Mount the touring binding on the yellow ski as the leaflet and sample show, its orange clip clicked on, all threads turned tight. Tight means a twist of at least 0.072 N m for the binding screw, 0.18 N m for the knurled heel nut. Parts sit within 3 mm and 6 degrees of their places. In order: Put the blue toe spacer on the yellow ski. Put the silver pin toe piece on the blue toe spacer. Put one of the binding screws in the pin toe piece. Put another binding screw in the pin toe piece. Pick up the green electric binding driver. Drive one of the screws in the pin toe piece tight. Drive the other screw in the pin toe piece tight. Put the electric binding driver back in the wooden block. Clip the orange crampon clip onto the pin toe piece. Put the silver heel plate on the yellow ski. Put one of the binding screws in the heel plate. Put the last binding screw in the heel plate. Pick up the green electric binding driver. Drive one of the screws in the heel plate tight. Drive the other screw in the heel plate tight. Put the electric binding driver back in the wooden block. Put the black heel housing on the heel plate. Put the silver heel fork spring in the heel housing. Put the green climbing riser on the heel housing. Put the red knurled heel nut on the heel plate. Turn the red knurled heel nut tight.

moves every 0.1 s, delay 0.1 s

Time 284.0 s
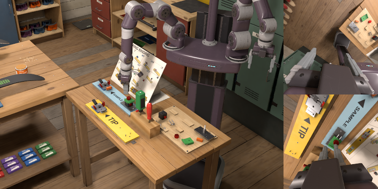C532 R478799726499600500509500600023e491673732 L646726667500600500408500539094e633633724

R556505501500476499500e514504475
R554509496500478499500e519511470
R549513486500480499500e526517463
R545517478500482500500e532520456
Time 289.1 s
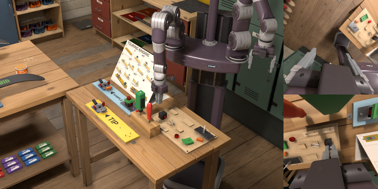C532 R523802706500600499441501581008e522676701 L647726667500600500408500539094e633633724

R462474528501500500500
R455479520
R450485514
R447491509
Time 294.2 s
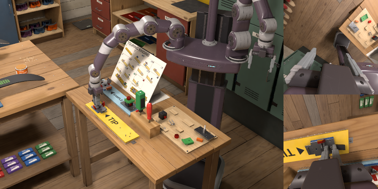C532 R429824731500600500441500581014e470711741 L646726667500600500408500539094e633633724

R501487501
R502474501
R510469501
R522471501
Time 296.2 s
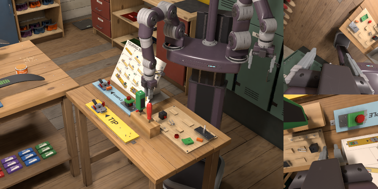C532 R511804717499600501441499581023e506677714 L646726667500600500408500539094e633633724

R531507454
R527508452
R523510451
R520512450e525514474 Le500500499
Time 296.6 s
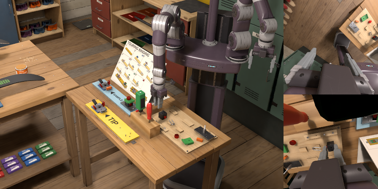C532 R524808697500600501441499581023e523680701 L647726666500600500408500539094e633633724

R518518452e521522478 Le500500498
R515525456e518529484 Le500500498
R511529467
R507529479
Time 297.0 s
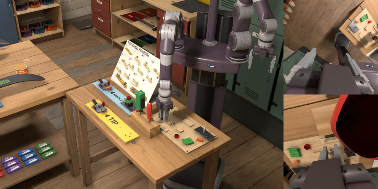C532 R530816678500600501441499581023e532688692 L647726666500600500408500539094e633633724

R503520490
R501511496
hold
R500501501
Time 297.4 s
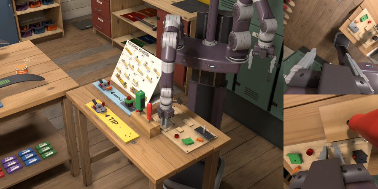C532 R532824674500600500441500581023e534698689 L647726666500600500408500539094e633633724

hold
hold
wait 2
R499500502
hold
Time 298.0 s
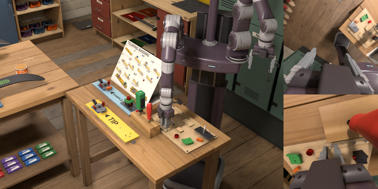C532 R532824674500600500441500581023e534698689 L647726666500600500408500539094e633633724

hold
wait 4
R500505501
R500511502
R500509502
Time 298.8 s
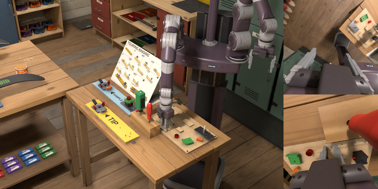C532 R531825674500600500441500581023e534699689 L647726666500600500408500539094e633633724

R500504501
hold
hold
R499499501500500500477
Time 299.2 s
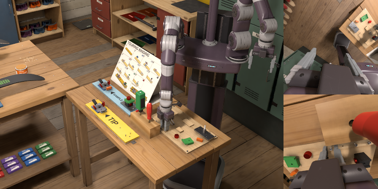C532 R531828675500600500441500581023e534702689 L647726666500600500408500539094e633633724

hold
hold
hold
hold
hold
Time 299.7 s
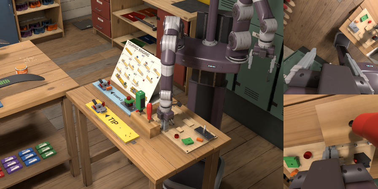C532 R531828675500600500441500581008e534702689 L647726666500600500408500539094e633633724

R500483501
R500468503
R499466511
R497473521
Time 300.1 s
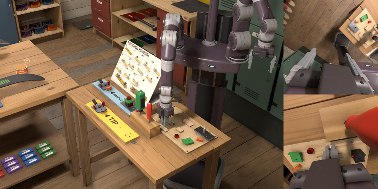C532 R531820675500600500441500581008e534696690 L647726666500600500408500539094e633632724

R493473532
R489469539e490468526 Le501500500
R486467542e489467536 Le500500499
R483468542e487469540
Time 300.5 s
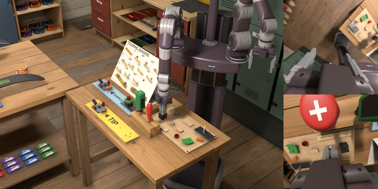C532 R528807688500600499441501581008e531683697 L647726666500600500408500539094e633633723

R478468540e486471543 Le499501502
R474470538e483473542
R467472533e481475538
R461476528
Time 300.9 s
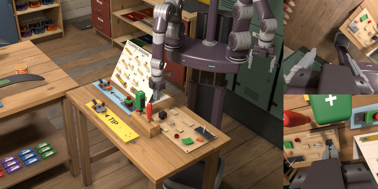C532 R518795704500600499441501581008e525670715 L647726667500600500408500539094e633633724

R455481522
R451487518
R447494513
R446499511
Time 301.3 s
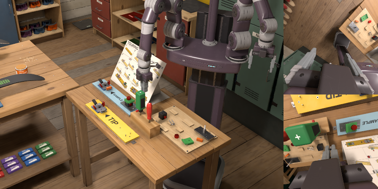C532 R499788712501600499441501581008e515664727 L647726667500600500408500539094e633633724

R446504508
R446509507
R447513506
R448515505
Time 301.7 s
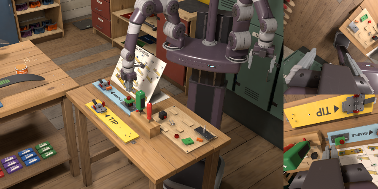C532 R477790715501600500441501581008e503668731 L646726667500600500408500539094e633633724

R449518504
R450522504
R452525503
R454528503
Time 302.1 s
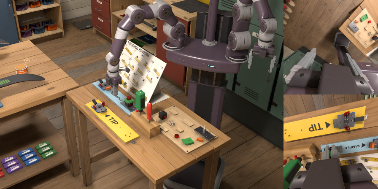C532 R456799717501600500441501581008e490680732 L646726667500600500408500539094e633633724

R457531503
R461535503
R471535502
R482532501
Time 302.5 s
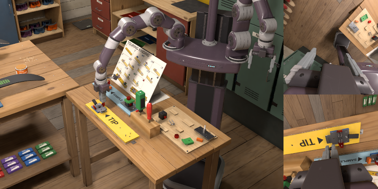C532 R439812718501600500441501581008e479698734 L646726667500600500408500539094e633633724

R492522501
R498511500
hold
R501500500
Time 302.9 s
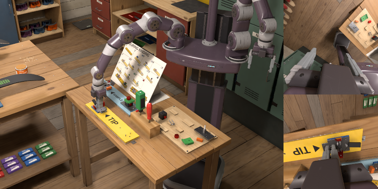C532 R436820718500600500441500581008e477709734 L646726667500600500408500539094e633633724

hold
hold
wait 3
R502498500
hold
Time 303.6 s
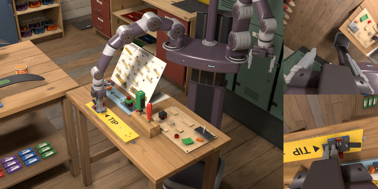C532 R436820718500600500441500581008e477709734 L646726667500600500408500539094e633633724

hold
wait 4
R502500502
R503501503
R504502504
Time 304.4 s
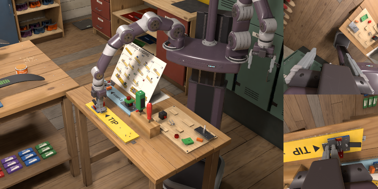C532 R436821718500600500441500581008e477709734 L646726667500600500408500539094e633633724

R504502505
R503502505
R502502503
R501503501
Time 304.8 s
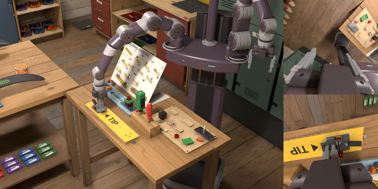C532 R437822720500600500441500581008e477709734 L646726667500600500408500539094e633633724

R501504500
R501504500
R501504501
R501503501
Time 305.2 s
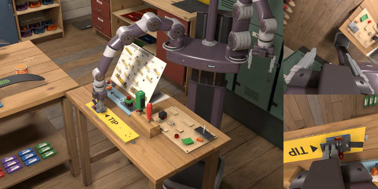C532 R437824720500600500441500581008e477711734 L646726667500600500408500539094e633633724

R501503501
R501503500
R501502500
R501499500
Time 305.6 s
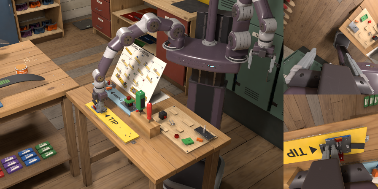C532 R437826720500600500441500581008e476713734 L646726667500600500408500539094e633633724

hold
hold
hold
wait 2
R501499500500500500510
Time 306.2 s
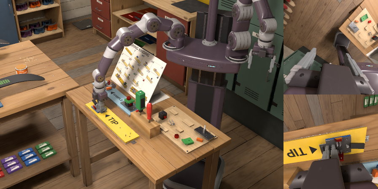C532 R437826720500600500441500581008e476713734 L646726667500600500408500539094e633633724

R501499500499500500506
hold
hold
hold
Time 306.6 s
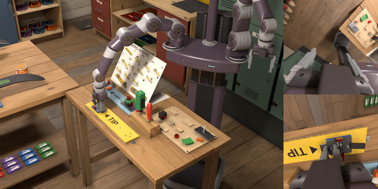C532 R437826720500600499441501581018e476713735 L646726667500600500408500539094e633633724

hold
hold
hold
R501486501
R503474500500501501500
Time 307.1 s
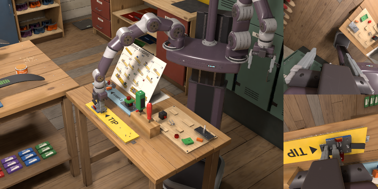C532 R437826720500600499441501581014e476713735 L646726667500600500408500539094e633633724

R509470497500505501500
R518474494500510500500
R527471490500516499500
R535467487500521499540
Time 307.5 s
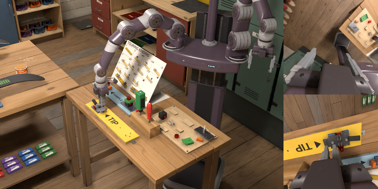C532 R440815719499600499447500585014e479701734 L646726667500600500408500539094e633633724

R538465486500524500540
R539464485500525499538
R539464485500526499500
R538465484500527499500
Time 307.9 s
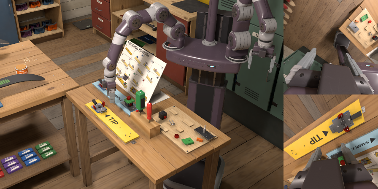C532 R455801713499600499477500597066e488685730 L646726667500600500408500539094e633633724

R538466483500528499500
R539468482500529499500
R541470481500531499500
R542471480500533499500
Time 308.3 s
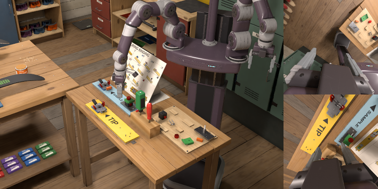C532 R470787705499600500517500598066e501670727 L646726667500600500408500539094e633633724

R542473479499535499500
R542477479499535499500
R538482480500532499500
R531487483500527499500
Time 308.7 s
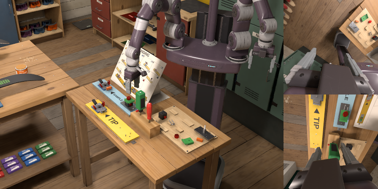C532 R488777696499600500562501579066e514661725 L647726667500600500408500539094e633633724

R520493489499518499500
R510498495499510499500
R504500499
hold
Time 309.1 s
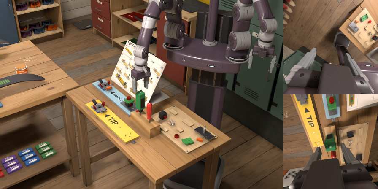C532 R497773691499600500581501558066e520658724 L647726666500600500408500539094e633633724

hold
hold
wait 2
R499500501
hold
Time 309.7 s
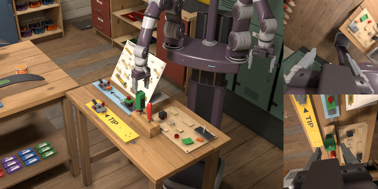C532 R497773691500600500582501558066e520658724 L647726667500600500408500539094e633633724

hold
hold
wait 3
R500509500
R499519499500499500500
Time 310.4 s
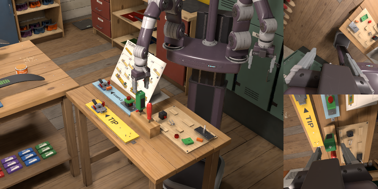C532 R497773691500600500582500558066e520658724 L647726667500600500408500539094e633633724

R499526499
R499527500
R500527500
R501526501
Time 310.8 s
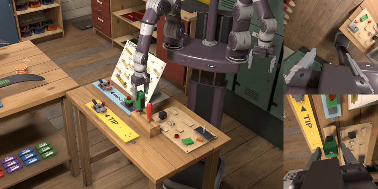C532 R496783691500600500581500559066e516665719 L646726666500600500408500539094e633633724

R501525501
R501522501
R500513501
R500504501
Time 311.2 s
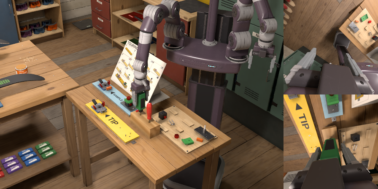C532 R497794691500600500581500559066e513673714 L646726666500600500408500539094e633633724

R500500501
hold
R500499501500500500460
R500499501500500500460
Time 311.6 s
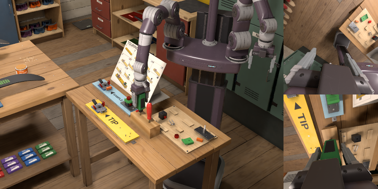C532 R496796691500600500581500559066e513674714 L646726666500600500408500539094e633633724

R500499501500500500460
R500499500500500500490
R500499500500500500490
R500499500500500500490
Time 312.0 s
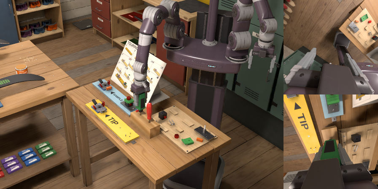C532 R496796691500600500581500559046e513674714 L646726666500600500408500539094e633633724

hold
hold
hold
hold
R501491501
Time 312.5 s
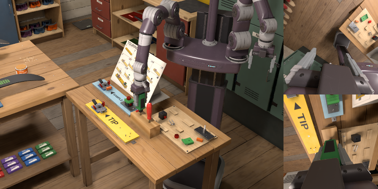C532 R496796691500600501581499559046e513675714 L647726667500600500408500539094e633633724

R501481501
R500472501
R500467501
R501463501
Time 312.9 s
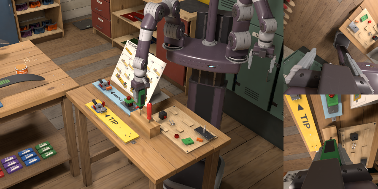C532 R496788691500600500581500559046e515669716 L646726666500600500408500539094e633633724

R499462502
R492468507500500500500
R482476512
R471481518
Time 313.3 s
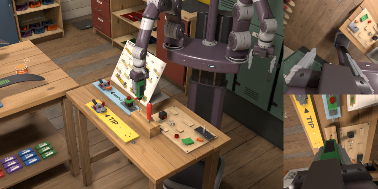C532 R494774692500600500581500559046e518660723 L647726666500600500408500539094e633633724

R461482523
R455486526
R453492528
R454500527
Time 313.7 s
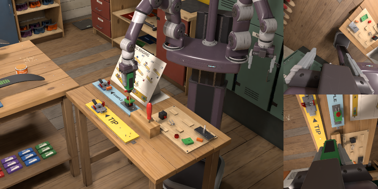C532 R478768702501600500581500559046e512657730 L646726667500600500408500539094e633633724

R454508527
R455513526
R455516526
R455516526
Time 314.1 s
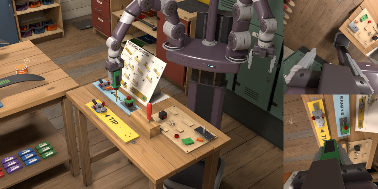C532 R459772712501600500581499559046e501662735 L646726667500600500408500539094e633633724

R456516527
R457516527
R458515527
R462513524
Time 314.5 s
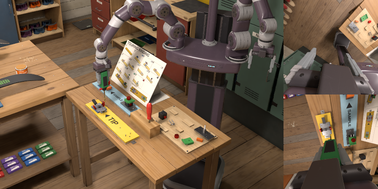C532 R440780723501600500581499559046e488672739 L646726667500600500408500539094e633633724

R470511521
R482507513
R492503506
hold
